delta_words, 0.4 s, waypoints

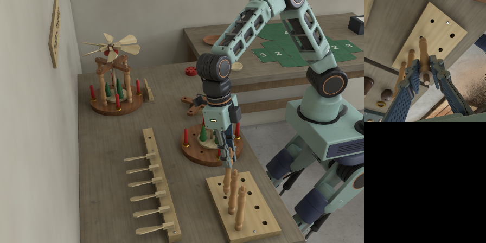R 129 722 844, 19 98 -10, 48 0 88, 21. Base. Camera 900, 0 58 82, 100 1 0

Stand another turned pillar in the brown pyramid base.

R right 41 up 22 away 65 tipaway 0 close 21 B500500500
